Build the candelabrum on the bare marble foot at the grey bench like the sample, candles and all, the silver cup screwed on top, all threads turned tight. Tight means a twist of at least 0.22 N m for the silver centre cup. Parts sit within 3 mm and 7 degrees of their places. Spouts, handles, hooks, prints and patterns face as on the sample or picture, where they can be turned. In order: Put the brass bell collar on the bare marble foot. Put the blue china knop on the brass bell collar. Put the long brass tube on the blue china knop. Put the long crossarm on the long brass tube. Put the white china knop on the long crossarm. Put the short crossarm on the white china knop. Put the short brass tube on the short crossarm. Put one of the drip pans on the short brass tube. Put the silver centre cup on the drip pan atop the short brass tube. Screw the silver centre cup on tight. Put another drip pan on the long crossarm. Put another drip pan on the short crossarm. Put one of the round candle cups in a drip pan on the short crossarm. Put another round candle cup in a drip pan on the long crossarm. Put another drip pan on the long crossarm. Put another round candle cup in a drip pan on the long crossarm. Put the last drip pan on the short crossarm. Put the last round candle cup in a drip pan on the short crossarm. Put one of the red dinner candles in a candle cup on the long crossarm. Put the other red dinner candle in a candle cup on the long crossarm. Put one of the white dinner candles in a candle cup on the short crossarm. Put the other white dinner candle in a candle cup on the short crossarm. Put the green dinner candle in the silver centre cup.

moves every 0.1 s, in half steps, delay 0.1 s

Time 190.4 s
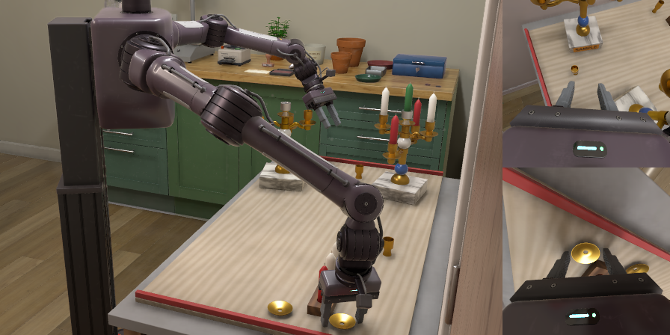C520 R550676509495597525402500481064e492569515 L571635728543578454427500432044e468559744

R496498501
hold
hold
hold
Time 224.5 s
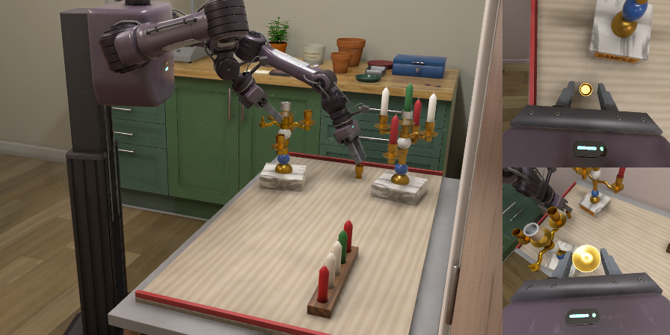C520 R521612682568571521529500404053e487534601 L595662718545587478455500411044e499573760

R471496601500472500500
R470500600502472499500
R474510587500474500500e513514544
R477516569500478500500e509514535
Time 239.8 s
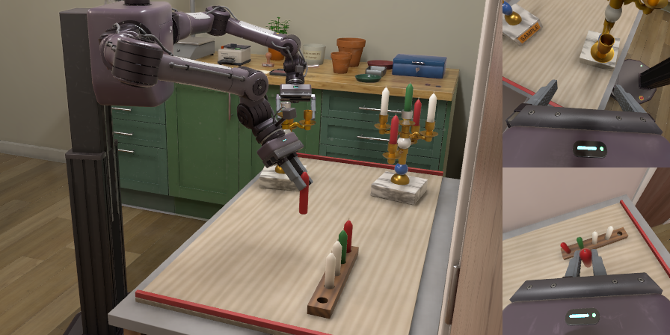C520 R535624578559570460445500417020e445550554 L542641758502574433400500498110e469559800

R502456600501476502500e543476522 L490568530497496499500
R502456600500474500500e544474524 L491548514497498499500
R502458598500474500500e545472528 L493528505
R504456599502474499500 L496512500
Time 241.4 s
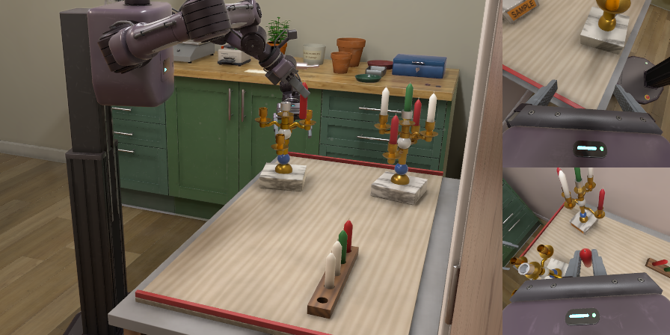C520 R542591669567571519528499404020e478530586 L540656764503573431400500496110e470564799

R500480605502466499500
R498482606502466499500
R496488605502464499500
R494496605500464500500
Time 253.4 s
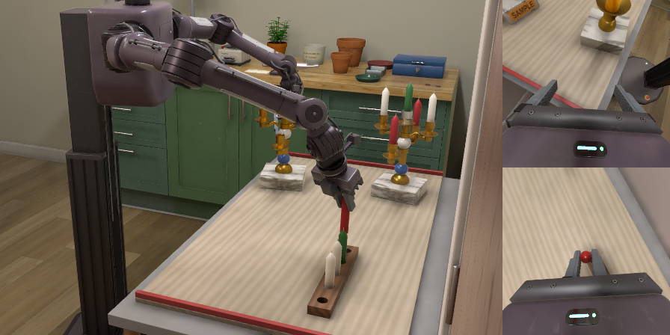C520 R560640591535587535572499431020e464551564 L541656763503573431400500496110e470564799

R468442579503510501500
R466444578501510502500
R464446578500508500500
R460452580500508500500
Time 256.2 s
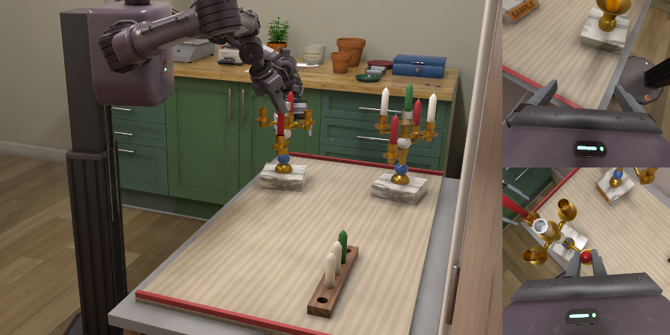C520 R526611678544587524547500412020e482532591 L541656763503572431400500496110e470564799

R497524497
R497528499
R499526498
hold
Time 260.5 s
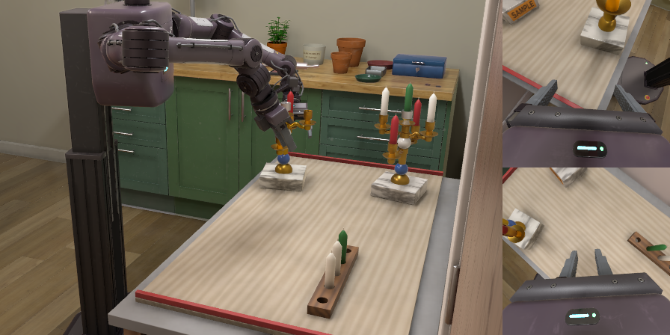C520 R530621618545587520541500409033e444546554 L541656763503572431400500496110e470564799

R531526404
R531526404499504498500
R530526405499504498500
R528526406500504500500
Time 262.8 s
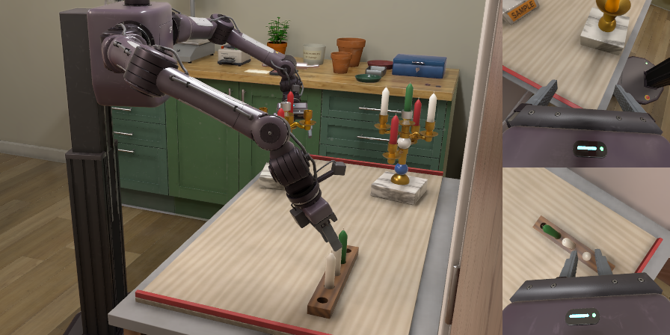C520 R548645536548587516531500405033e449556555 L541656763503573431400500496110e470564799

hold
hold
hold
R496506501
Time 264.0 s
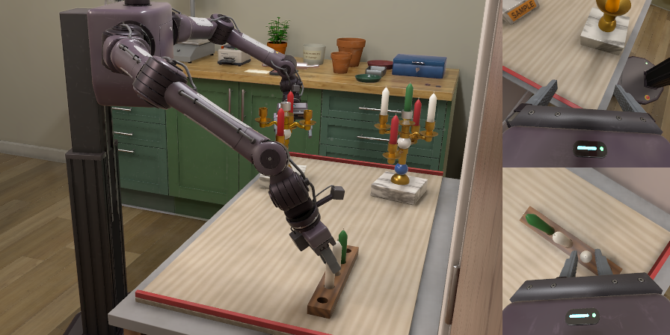C520 R548660537547587516532500405033e453563558 L541656763503573431400500496110e470564799

hold
R497498499
R497498499500502500479
hold
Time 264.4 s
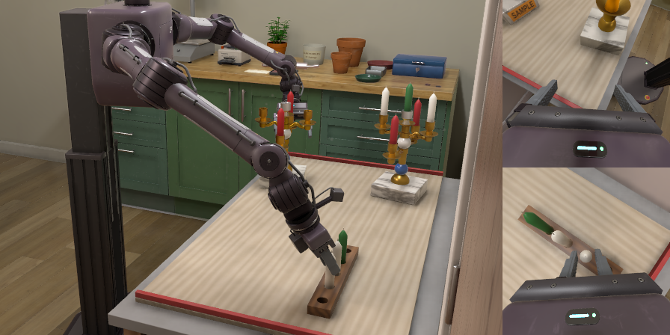C520 R548660536548587516531500405033e453563558 L541655763503573431400500496110e470564799

R498498501500500500500
hold
hold
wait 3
R496488501
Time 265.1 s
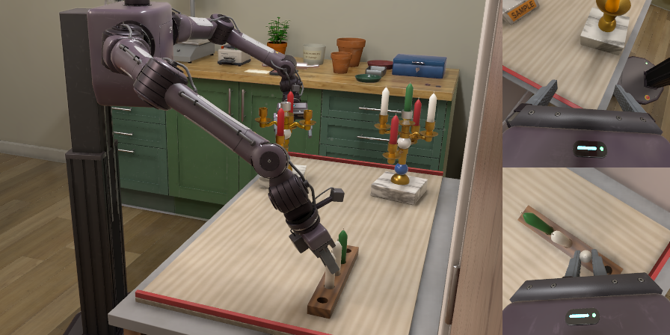C520 R548660536548587516531500405020e453563558 L541656763503573431400500496110e470564799

R496476501
R498462501e501476497
R496454506e494472496
R487446522500496500500
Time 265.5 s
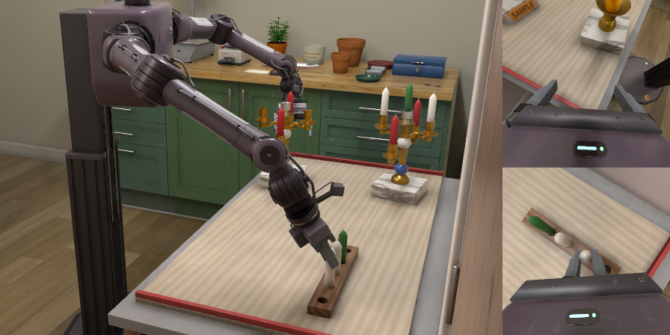C520 R548655536548587516531500405020e451558556 L541655763503573431400500496110e470564799

R476444544500494500500
R473440564500492500500
R475442578500490500500
R478444588501488502500
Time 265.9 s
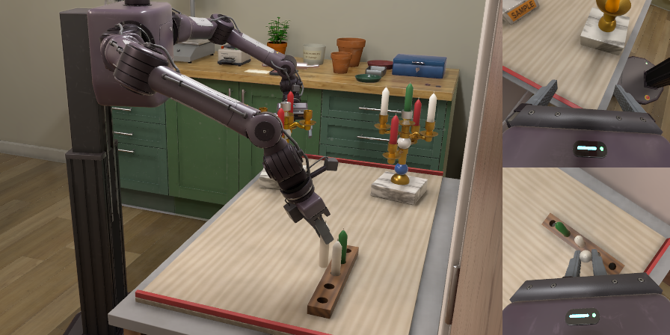C520 R543642547547587517536500407020e440553552 L540655763503573431400500496110e470564799

R484448592501488502500
R489450592500490500500
R491452594502490499500
R492454595502490499500
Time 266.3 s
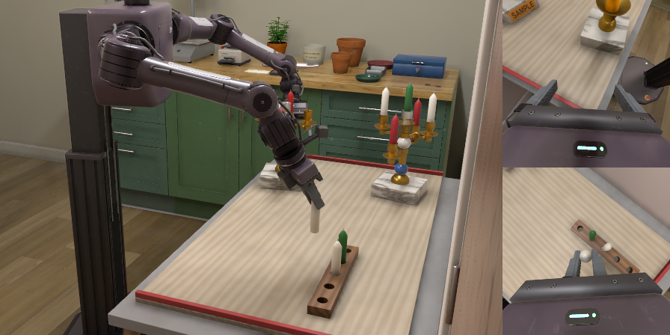C520 R540630570545587522544500410020e435552551 L541656763503573431400500496110e470564799

R496454596500490500500
R499456597500490500500e527478509
R499456597500490500500
R501458596500490500500
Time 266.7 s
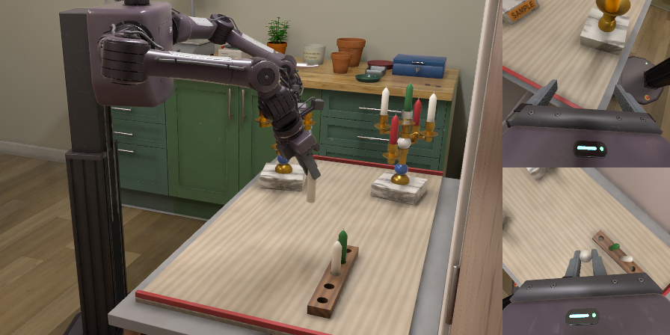C520 R540622589544587525550500413020e439548552 L541655763503573431400500496110e470564799

R501460596501490502500
R501462596503490501500
R503462597502490499500e548472524
R503464597500490500500
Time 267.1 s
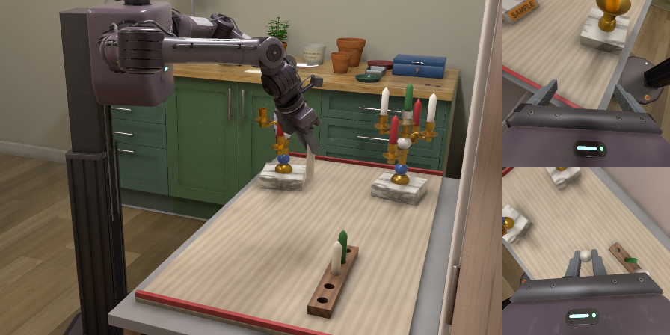C520 R541613610541587528556500417020e448543556 L541656763503573431400500496110e470564799

R504464599500490500500
R504466599502490499500
R504468599502492499500
R505468597500492500500e558470550
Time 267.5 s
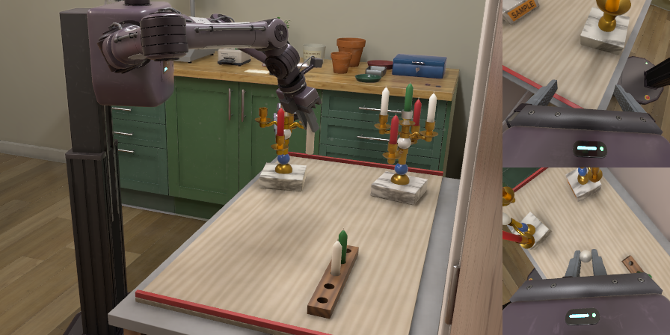C520 R543606632539587531562500421020e460538564 L541656763503573431400500496110e470564799

R506470598500490500500e556468556
R504472599501492497500
R504474599501492497500
R506474598500492500500
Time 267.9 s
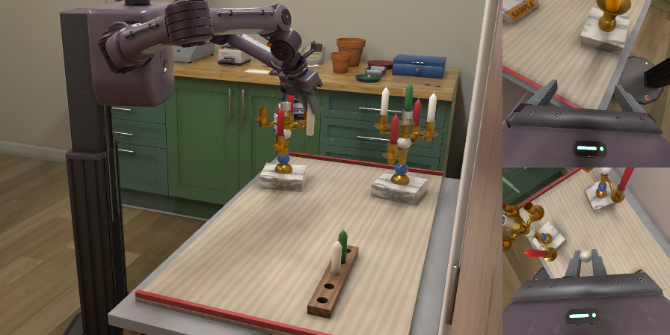C520 R545600655537587533567500425020e471532576 L541656763503572431400500496110e470564799

R504476599500492500500
R504480599500492500500
R502482600502492499500
R502486600502492499500e535486585
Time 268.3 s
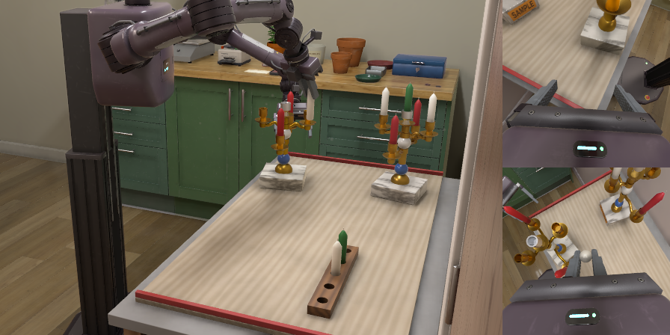C520 R547595680534587536572500430020e481528593 L541656763503572431400500496110e470564799

R502488598502492499500
R502494587
R500500573
R499504548
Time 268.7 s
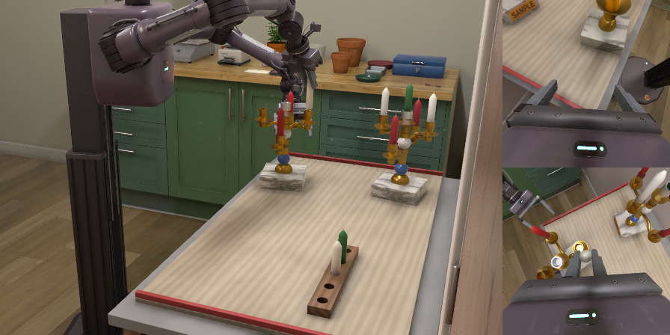C520 R548594698533587537574501433020e487527609 L541656763503572431400500496110e470564799

R497508525
R497506508
R497502499499498498500
R497498497
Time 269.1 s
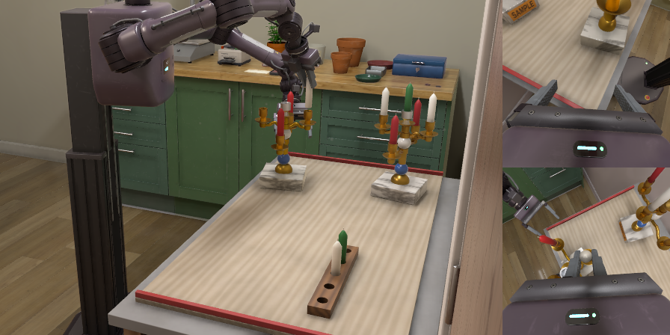C520 R548595704533587537575500433020e488528612 L541656763503573431400500496110e470564799

R497496499500500500500
hold
hold
hold
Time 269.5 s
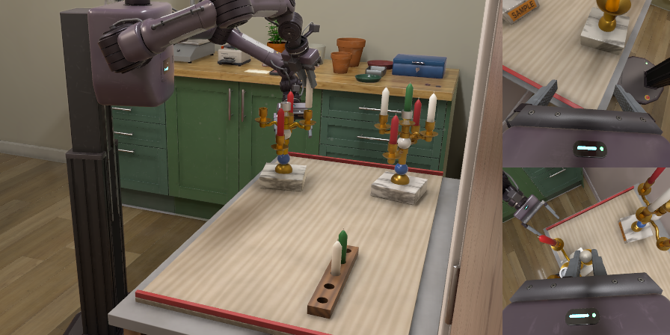C520 R548595704533587537575500433020e488528613 L541656763503572431400500496110e470564799

hold
R496500495
R495500493
hold
hold
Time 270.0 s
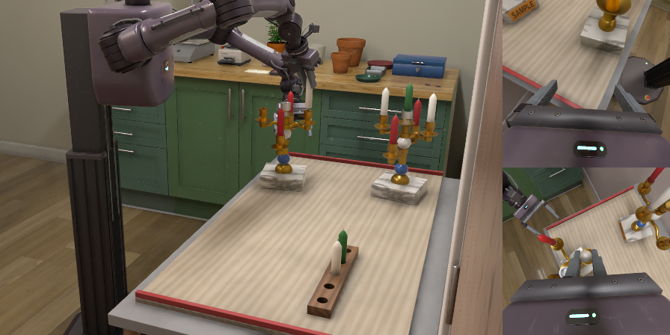C520 R548595703533587537575500433020e488528612 L541656763503572431400500496110e470564799

hold
R497504499
R497512499
R497520499
R497522499
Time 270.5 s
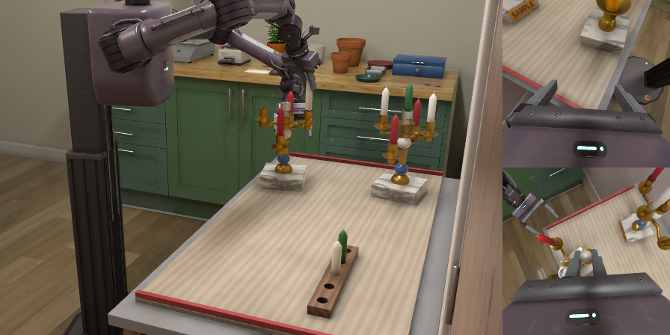C520 R548599704533587537575500433020e488529612 L541656763503572431400500496110e470564799

R497524497
R497524497
R497528497
R499526496
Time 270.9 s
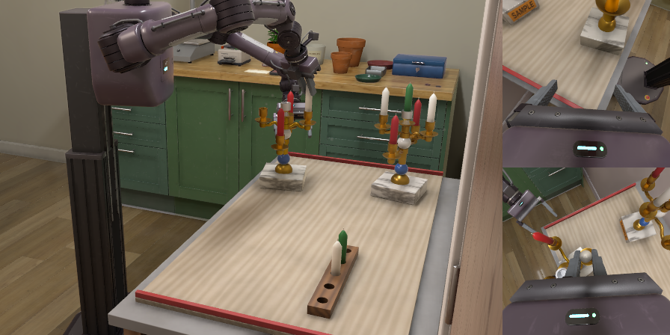C520 R548602704534586538575500433020e489531612 L540655763503573431400500496110e470564799

R499518496
hold
R497504497
R497500497
hold
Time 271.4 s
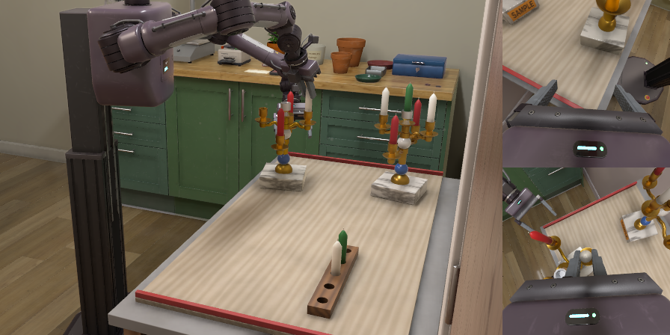C520 R548603704533586538575500433020e489532612 L541656763503572431400500496110e470564799

hold
hold
R497500497500500500513
hold
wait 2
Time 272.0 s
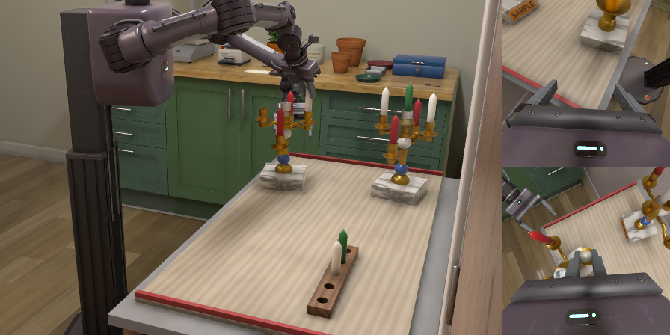C520 R548603704534586538575500433020e489532612 L541656763503572431400500496110e470564799

hold
hold
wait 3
R492496490
R481494479
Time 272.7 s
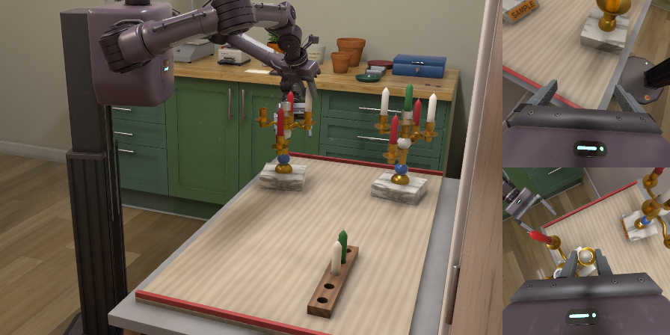C520 R547603703533587537575500433033e489532611 L541656763503572431400500496110e470564799

R469492465
R465492447
R472500427500502500500
R482510410500504500500
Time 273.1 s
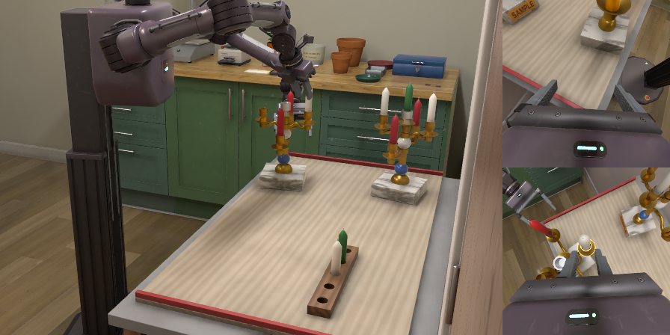C520 R541603692534586537574500433033e486531599 L541656763503572431400500496110e470564799

R495518399502504499500e468510424
R505524397502504499500
R510526398502504499500
R511526397501504497500
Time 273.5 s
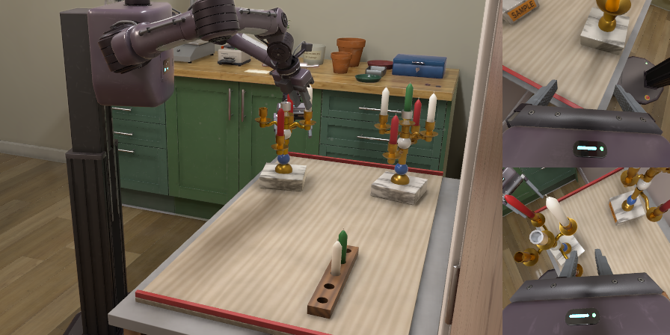C520 R542607673535586537572500431033e477535582 L541656763503572431400500496110e470564799

R513526394501506497500
R511526397502506499500
R511528397502504499500e458518454
R511526397501504497500
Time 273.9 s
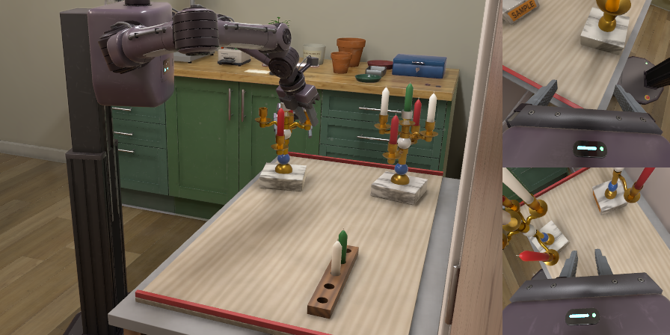C520 R545613650538585537569500428033e467540569 L541656763503572431400500496110e470564799

R511526397503506497500
R511528397503506497500
R511526395503506497500
R509528396503506497500
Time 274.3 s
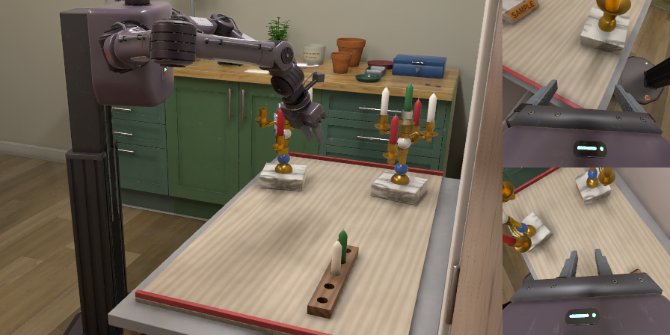C520 R547619627541583537567500425033e456545560 L541656763503572431400500496110e470564799

R508528398502506495500
R508528398504506494500
R508528398504504494500e473512487
R508528398504506494500
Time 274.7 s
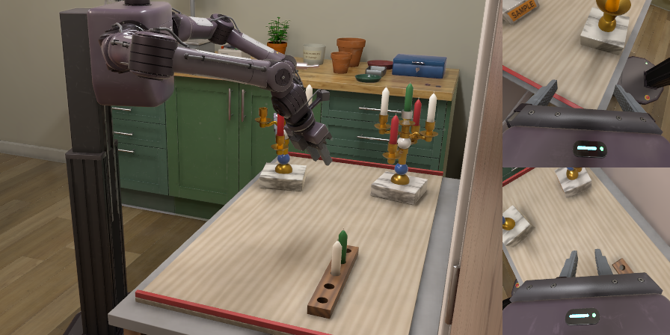C520 R550626605546581537563500423033e447549555 L541656763503573431400500496110e470564799

R508528398504506494500
R506532399504506494500
R506530399506506493500
R504530400506506493500
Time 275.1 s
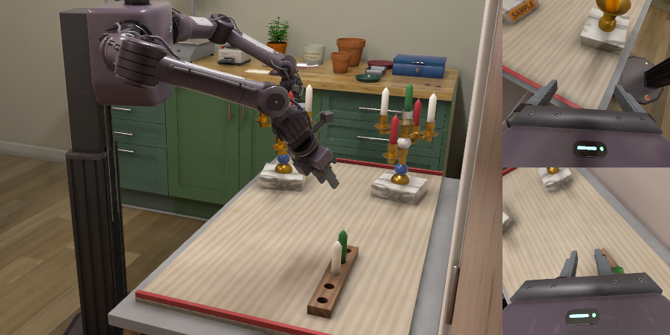C520 R551633582551577538560500420033e443553553 L541656763503573431400500496110e470564799

R506532399503506492500
R505532403503506492500
R503530415503506492500
R502528428504506494500
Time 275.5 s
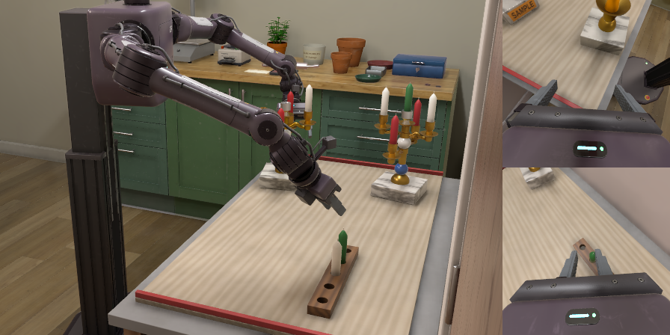C520 R553640560556573539557500418033e444557553 L541656763503573431400500496110e470564799

R502522450
R500514472501502497500
R498504490
hold
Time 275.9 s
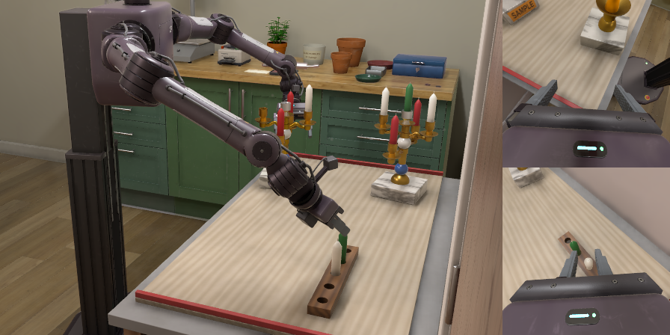C520 R553645551559571539555500416033e447560554 L541656763503573431400500496110e470564799

hold
hold
R498500501
hold
